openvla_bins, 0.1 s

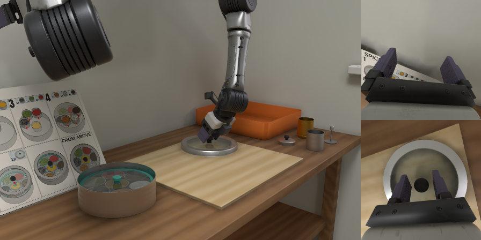R 97 52 1303, -40 65 64, 76 -16 63, 47. L -389 -245 899, -84 15 53, 46 -34 82, 94. Base. Camera 429, 0 -97 -25

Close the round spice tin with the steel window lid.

128 128 128 128 128 128 50 128 128 128 128 128 128 255 128 128 128
